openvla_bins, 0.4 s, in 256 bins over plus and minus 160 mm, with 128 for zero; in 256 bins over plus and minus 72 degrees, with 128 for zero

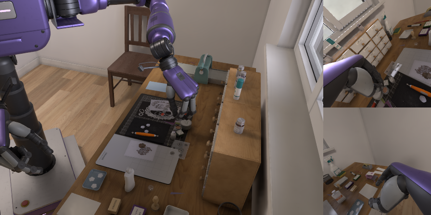R -450 196 971, 71 57 42, -6 64 -77, 37, tips 27 38 218, 26 126 219, 11 76 130, -17 70 116, -37 68 104. L 82 35 1297, -4 79 61, -74 -43 51, 6, tips 27 -67 218, 40 -91 217, 12 -108 220, -18 -75 98, -39 -73 89. Camera 1684, 4 -79 -61

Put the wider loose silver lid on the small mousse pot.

128 128 128 128 128 128 56 128 128 128 128 128 128 128 128 128 128 128 128 128 128 128 127 144 141 128 128 128 0 128 128 128 128 128 128 128 128 128 128 128 128 128 128 128
